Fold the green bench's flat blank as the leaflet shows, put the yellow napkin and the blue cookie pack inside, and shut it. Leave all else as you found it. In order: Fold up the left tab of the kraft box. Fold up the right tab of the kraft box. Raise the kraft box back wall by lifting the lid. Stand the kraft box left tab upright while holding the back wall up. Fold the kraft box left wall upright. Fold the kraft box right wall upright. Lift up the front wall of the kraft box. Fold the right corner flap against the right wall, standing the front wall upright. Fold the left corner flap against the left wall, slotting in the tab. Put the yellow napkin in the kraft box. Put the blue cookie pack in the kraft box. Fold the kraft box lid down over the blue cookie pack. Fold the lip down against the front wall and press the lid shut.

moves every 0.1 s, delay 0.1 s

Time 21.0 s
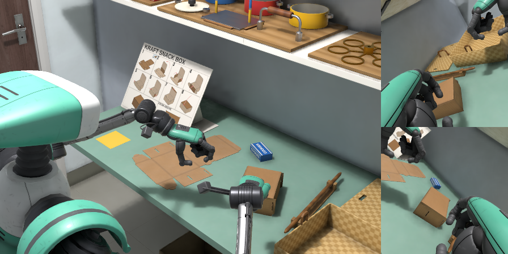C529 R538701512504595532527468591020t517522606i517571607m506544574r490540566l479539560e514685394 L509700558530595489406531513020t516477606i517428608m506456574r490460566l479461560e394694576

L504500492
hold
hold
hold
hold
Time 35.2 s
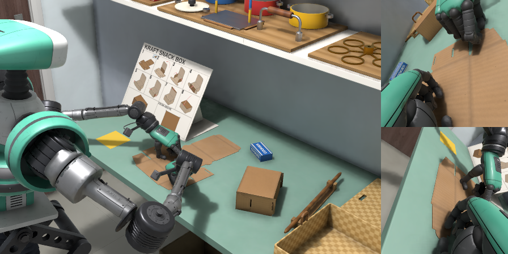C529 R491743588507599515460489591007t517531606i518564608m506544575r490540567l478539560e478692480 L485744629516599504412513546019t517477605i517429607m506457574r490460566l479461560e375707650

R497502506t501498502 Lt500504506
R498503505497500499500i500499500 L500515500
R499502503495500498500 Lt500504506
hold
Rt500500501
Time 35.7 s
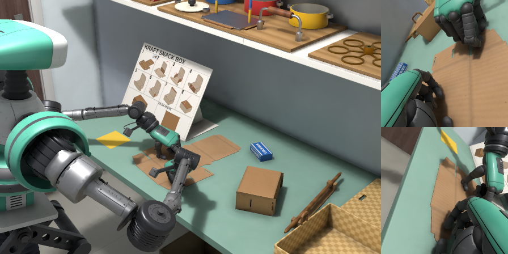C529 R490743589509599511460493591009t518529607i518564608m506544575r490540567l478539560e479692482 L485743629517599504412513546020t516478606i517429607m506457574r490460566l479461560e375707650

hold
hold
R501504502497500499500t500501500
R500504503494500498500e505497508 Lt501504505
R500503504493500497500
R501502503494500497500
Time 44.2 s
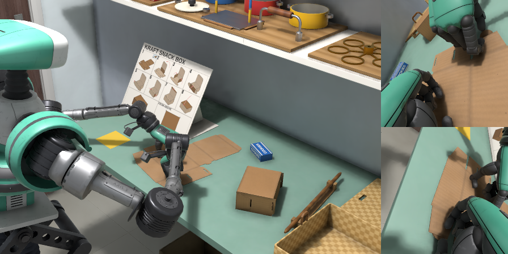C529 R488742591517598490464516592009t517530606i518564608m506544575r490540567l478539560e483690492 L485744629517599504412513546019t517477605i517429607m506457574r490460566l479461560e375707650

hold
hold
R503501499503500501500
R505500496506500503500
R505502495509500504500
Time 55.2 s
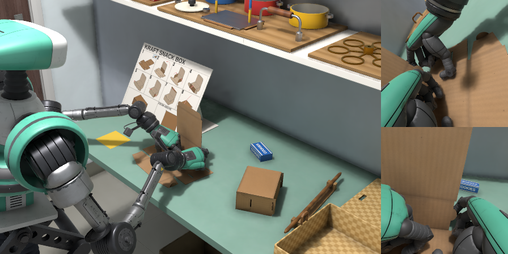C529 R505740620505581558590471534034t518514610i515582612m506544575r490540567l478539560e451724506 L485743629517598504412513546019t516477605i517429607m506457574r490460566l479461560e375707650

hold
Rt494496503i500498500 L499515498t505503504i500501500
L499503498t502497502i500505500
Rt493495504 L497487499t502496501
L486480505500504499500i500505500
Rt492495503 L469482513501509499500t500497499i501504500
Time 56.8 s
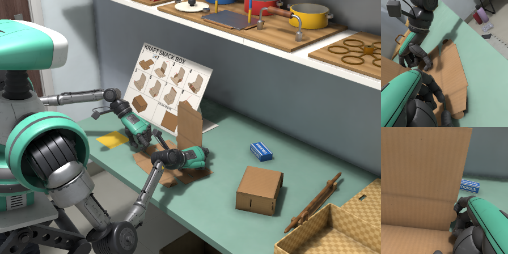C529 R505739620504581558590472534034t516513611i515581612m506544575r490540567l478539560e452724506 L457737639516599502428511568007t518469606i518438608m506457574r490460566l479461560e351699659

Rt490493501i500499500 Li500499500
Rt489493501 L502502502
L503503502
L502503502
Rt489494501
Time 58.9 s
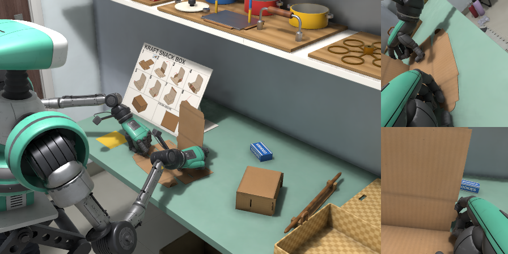C529 R505739621504581558590472533036t515512609i515582612m506544575r490540567l478539560e451724506 L456744641512599506427505568007t517470606i518438606m506457574r490460566l479461560e352700659

hold
Li499496503
Rt490492500
Li499495503
L501505498500500501500
L499504497501500501500
L498504496502500503500t501499500i499495503
L499504496504500505500
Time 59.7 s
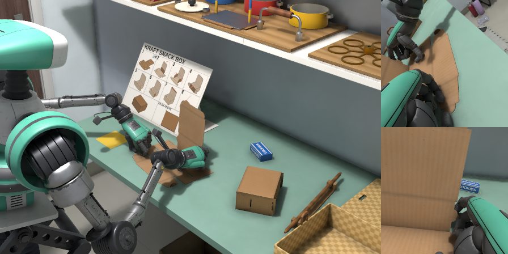C529 R505739621504581558590472533036t515512609i515582612m506544575r490540567l478539560e451724506 L455744640511599507426504568008t516470607i518437607m506457574r490460566l479461560e352700659

Rt491493500 L500504496506500508500i499495503
L501503497508500510500t502499499
L501503498509500510500
L501503498508500510500t501498499i499496504
Ri501498500 L501504498507500508500
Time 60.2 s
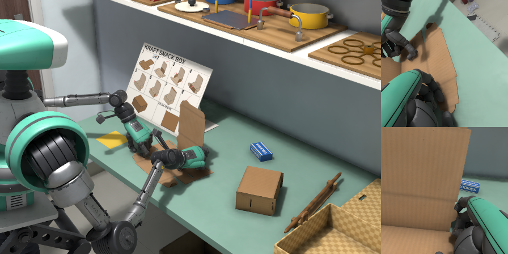C529 R505739621504581558590472533036t515512609i515582612m506544575r490540567l478539560e451724506 L455743640499598519427487567009t519470607i518436607m506457574r490460566l479461560e357699659

Rt491492500 L501505498t499500500
L501505498501500502500
Li499495503
hold
hold
R500519499t492492500i500498499 L497505502497501498500i499494503
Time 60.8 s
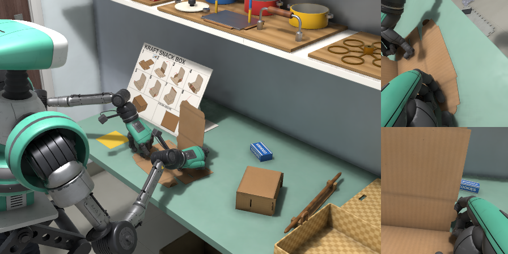C529 R505739621504581558590472533036t515512609i516582613m506544575r490540567l478539560e451724506 L455743640494597522427481566008t518470607i518437608m506457574r490460566l479461560e361699659

R500521499 L494505504494501494500e480496503
L493506506491501491500
R500521500i499499500 L494508506490500490500
L497508504492500492500i500500501
Rt491491500 L499508502494500495500i500502500
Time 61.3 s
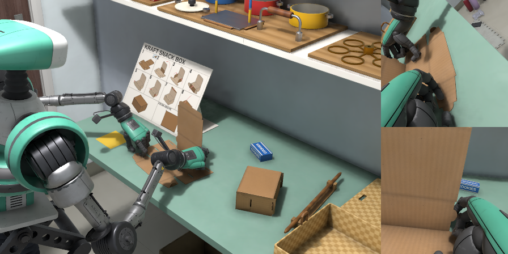C529 R505740620504581559590472533035t516512609i515581612m506544575r490540567l478539560e451724506 L453743641508599510426500567011t518470607i517431610m506457574r490460566l479461560e352698660

L502508499497500497500i500503500
Ri500499500 L504507497i501504500
L505506495i500504500
Rt491491500 L504505494
L503505496501501502500t500501500i500501500
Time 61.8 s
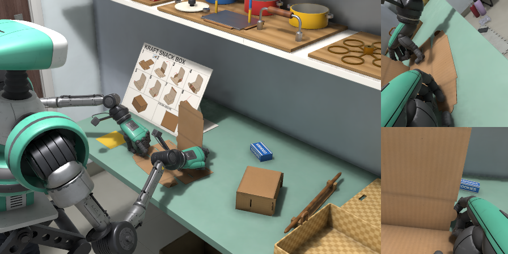C529 R505740620504581558590472534035t516513609i515581612m506544575r490540567l478539560e452724506 L455744639513599506426505567008t517470606i518437608m506457574r490460566l479461560e350699659

L503504498502501504500t501497499i501503499m500500499r500500498l500500498
L502503499505500507500t501493498i501506498m500500497r500500497
L502502499507500508500t501494498i501504498r500500497l501500497
L501502500507500508500t500502501i499496502m500500502r500500502l500500501
L502501501505500507500i499493503m500500502r500500502
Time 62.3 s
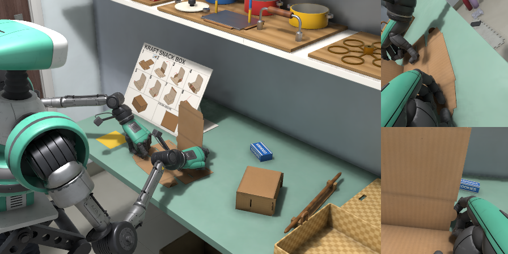C529 R505740620503581558590472534035t517512609i515581612m506544575r490540567l478539560e452724506 L455744638504599514426494567000t518465604i519442605m506457571r490460563l479461557e354699660

Rt492491500 Li498492504m500500502l500500502
L502502500500500500500r500500501
L502502500i499494503
Li499494503
Ri501499500
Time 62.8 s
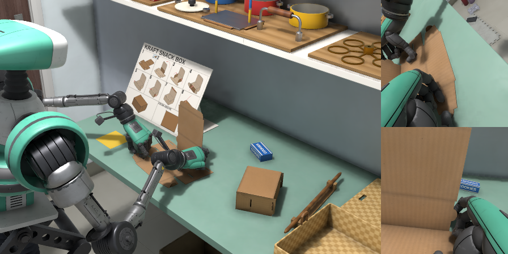C529 R505740620504581558590472534035t517513609i515581612m506544575r490540567l478539560e452724506 L455743638501599516427490567007t518469606i518437607m506457574r490460566l479461560e357699660

L502503501
Li499495503
Ri500499500 L501503505
L500503510499500500500
L500504513497500497500
L499506512494500494500
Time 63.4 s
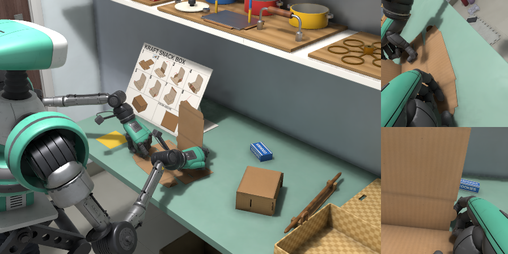C529 R505740620504581558590472534035t517512609i516582613m506544575r490540567l478539560e452724506 L455743639502599516427491567009t518469606i517434609m506457574r490460566l479461560e356698660

L498507509494500493500i499500501
Ri499499500 L499508506494500494500i499501501
L501507502496500497500i500502501
L503507499498500499500i500503501
L505506497499500500500i500503501
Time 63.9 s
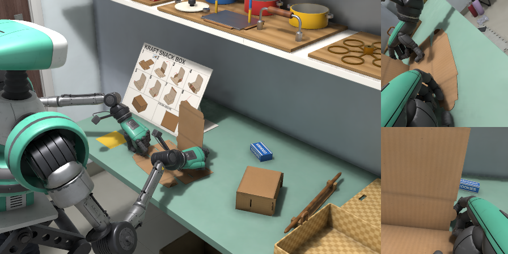C529 R505740620504581559590472534035t517512609i515582613m506544575r490540567l478539560e451724506 L455744641512599506427504568010t518470606i517433608m506457574r490460566l479461560e351698660

L506506495i500502501
Rt491491500 L505505495
Li499499502
hold
L503505497t500497499i499498502
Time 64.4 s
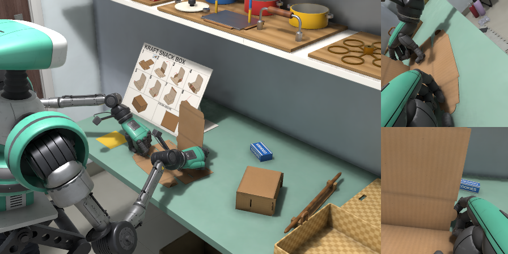C529 R505740620504581558590472534035t516513609i515582613m506544575r490540567l478539560e452724506 L456744640512599506426505567009t517472607i518438608m506457574r490460566l479461560e352699659

Ri501498499 Lt500496499
Li499497502
L504505496501500501500t501496498
L504504496502500502500t501495498
L504504495503500504500i499496502
Rt492491501 L504503496503500505500t501494497
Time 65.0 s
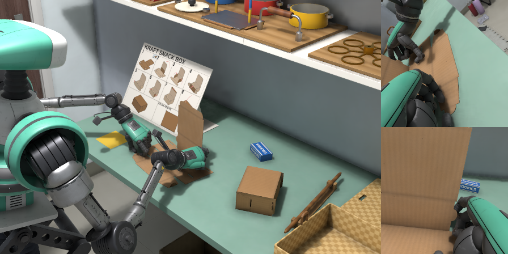C529 R505740620504581558590472534035t516513609i515582612m506544575r490540567l478539560e452724506 L456744640511599508426503567009t517472608i518438608m506457574r490460566l479461560e352699659

L504503496504500506500
L504502496505500506500t501493496i499495502
L504502497504500505500
Ri500498500 L504502497503500504500t501493495
L504503497502500503500t502493495
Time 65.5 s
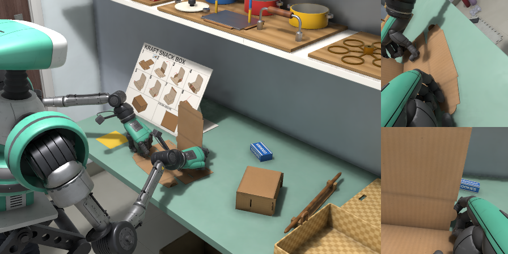C529 R505740620503581558590472534035t517513609i515582612m506544575r490540567l478539560e452724506 L456743640503599515427492567010t517472608i518437608m506457574r490460566l479461560e357699660

L504503497t502493495i499496502
Lt502493496
hold
hold
hold
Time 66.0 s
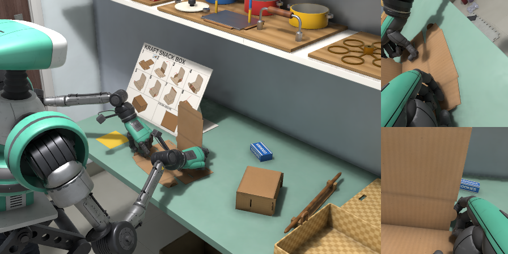C529 R505740620504581558590472534035t517513609i515581612m506544575r490540567l478539560e452724506 L456743639500599517427489567006t517466602i517433609m506457574r490460566l479461560e358698660

Ri499499500 Lt501501502i499500500
Lt500503503
Lt500505504
Ri500499500 Lt500506505
Lt500505504i500501501
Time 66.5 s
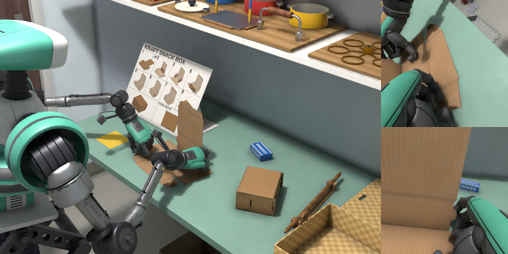C529 R505740620503581558590472534035t517513609i515581612m506544575r490540567l478539560e452724506 L456743639500599517427489567005t518466604i517435608m506457574r490460566l479461560e359699660

hold
Lt499501500i500501500
Rt490491500
Li500501500
L501503501499500499500i500501500
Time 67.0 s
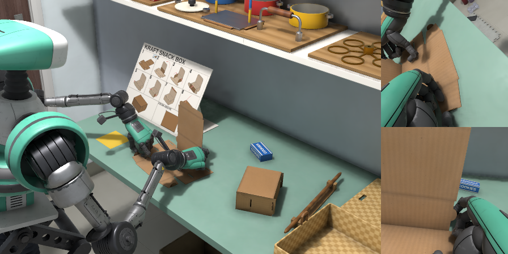C529 R505740620503581558590472534035t517513609i515582612m506544575r490540567l478539560e452724506 L456743639500599517427489567009t518470607i518435608m506457574r490460566l479461560e358699660

L501502499496500496500
L502502497493500493500i500501501
L503501497491500491500
L504500498490500490500i500501500
Ri501499500 L504501498491500490500i500500499
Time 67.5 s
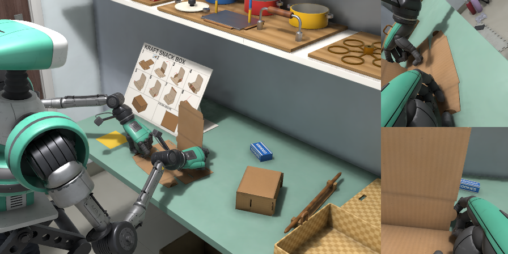C529 R505740620503581558590472534035t517513609i515582613m506544575r490540567l478539560e452724506 L457743637511599507426503567009t517471607i518436609m506457574r490460566l479461560e354700659

L504503499492500491500
L502505500493500493500
L502506501495500495500t501499499
L502506501497500498500t501499500
hold
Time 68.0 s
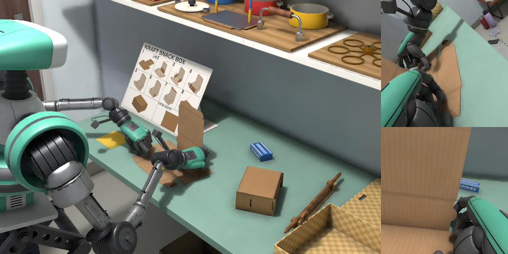C529 R505740620504581558590472534035t517513609i515582613m506544575r490540567l478539560e452724506 L458743636523597496428520566008t517469605i518436608m506457574r490460566l479461560e349701657

L502505500
Lt501500502
hold
Ri499498499
Lt501501502
Lt500501503
hold
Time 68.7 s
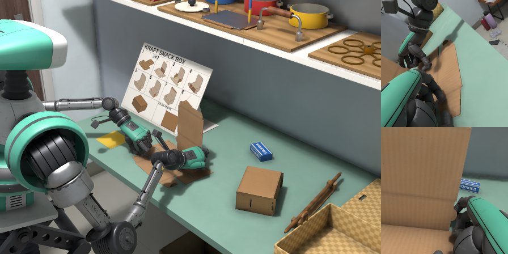C529 R505740620504581558590472534035t517513609i515581612m506544575r490540567l478539560e451724506 L458743636523597496428520566007t518469605i518436608m506457574r490460566l479461560e348701657

hold
Ri500499500 L501493505501499502500t501503503i500498500
L501483511502497503500t500510504i499493500
L509482518503491503500t499515501i499488500
L517493520502485504500t497513503i498485505
L522499522501482503500t497510502
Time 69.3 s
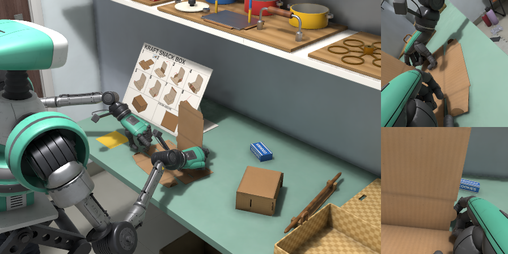C529 R505740620503581558590472534035t517513609i515582612m506544575r490540567l478539560e452724506 L458738640521598499424517562020t517478609i517429608m506457574r490460566l479461560e349699659

L523501522501481503500t499505502
L522501522502482503500
L521502520502483503500t500501500
Ri501499500 L516506515502487502500
L510511509501492501500
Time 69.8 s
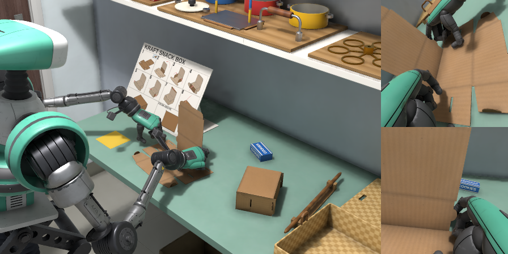C529 R505740620503581558590472534035t517513609i515582612m506544575r490540567l478539560e452724506 L468738650514599507407511536035t515488611i515419613m506457574r490460566l479461560e357700659

L505515505
L502515503
L501510502
L501505501
Ri500499500
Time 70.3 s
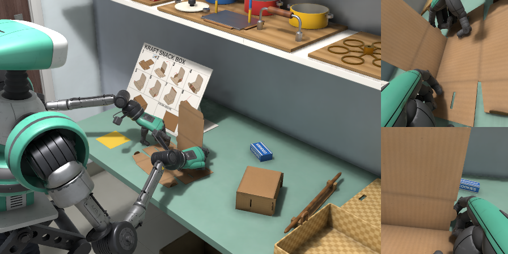C529 R505740620503581558590472534035t517513609i516582612m506544575r490540567l478539560e452724506 L471742653513599509405510530035t515488611i515419613m506457574r490460566l479461560e359702657

hold
hold
L504504499
L506504496t500501501
Ri499498499 L507505494
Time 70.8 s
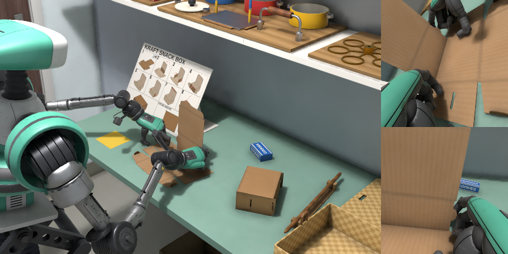C529 R505740620504581558590472534035t517513609i515582613m506544575r490540567l478539560e451724506 L471742652513599509405509530035t515488611i515419613m506457574r490460566l479461560e359702657

L507504494
L505504496
Lt502500501
L502501499t503499501
L502497499499500499500
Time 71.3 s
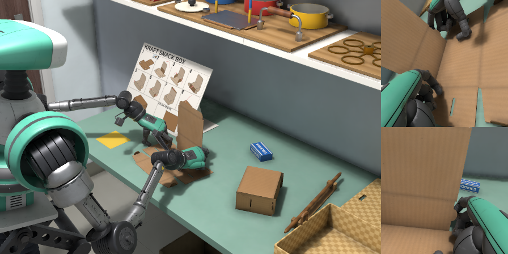C529 R505740620503581558590472534035t517513609i515581612m506544575r490540567l478539560e452724506 L472742651512599510405509530036t513489612i515419613m506457574r490460566l479461560e361703657

L502492499498500497500t504498501
Ri500499500 L502486498498500496500t505498500
L503483497497499497500t505497499
L505482495496497498500e501495503
L507484494493492499500t505497499
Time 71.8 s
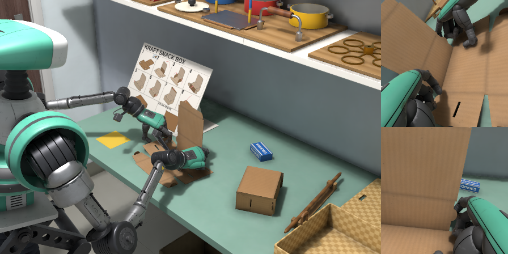C529 R505740620503581558590472534035t517513609i515582612m506544575r490540567l478539560e452724506 L473736650517598507405514528036t514489612i515419613m506457574r490460566l479461560e360702657

L507486493489488500500
L507489493487486499500t505498499
R501521501498500499500 L506493493486486498500
L505496495487486497500t506499500
R501521500498501499500i501499500 L504499496487485497500
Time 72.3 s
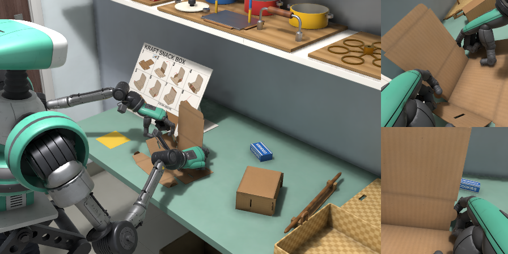C529 R505740620503582558590473534035t517512609i515582612m506544575r490540567l478539560e452724506 L475729646519598492402519505033t516486611i515419613m506457574r490460566l479461560e361702657

R500521500499501499500 L503498498488485496500t502500501
L502501499488487495500
R500521501499500499500 L501504501491490496500t499501500
L501507502494493498500t498501500
R500521501498501499500 L503508500496496499500t498502500
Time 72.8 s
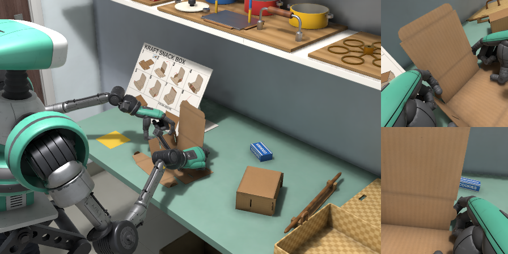C529 R505740620501582558590474534035t517512609i516582612m506544575r490540567l478539560e452724506 L476729645529594480405525480034t518487611i515419613m506457574r490460566l479461560e357706654

Ri499498500 L504507499497497499500t498501500
L504504498498498499500t498501500
L503502498499498499500
hold
hold
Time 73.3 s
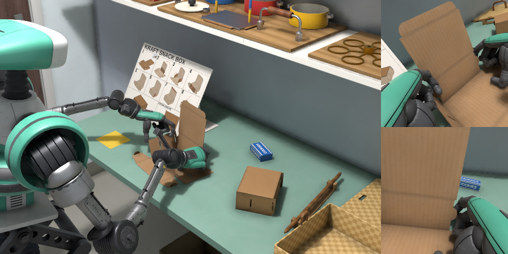C529 R505740620501582557591475534035t517512609i515582612m506544575r490540567l478539560e452724507 L477730644531592477407526475035t515488611i515419613m506457574r490460566l479461560e356709652

hold
R500520500500500496500 L503501499499499500500
R499519500501500495500 L504500497
R499519500501501494500
R499519500501501493500 L503501499
R499519500501501493500i501498500
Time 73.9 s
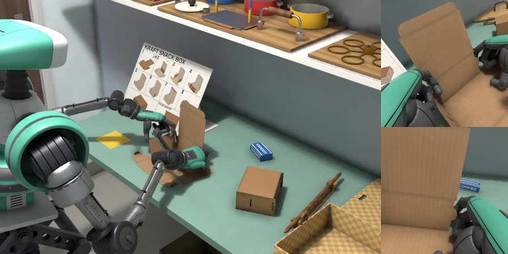C529 R505740620504581558590472534035t517512609i515582613m506544575r490540567l478539560e451724506 L477730643532592477407526474036t513489611i515419613m506457574r490460566l479461560e357709651

R499519500501501493500
R499519500501501493500i501497499 Lt503499500
R500519500501501493500t490491500
R500519500502500493500i501496498 Lt504499500
R500519500502501492500i501495498
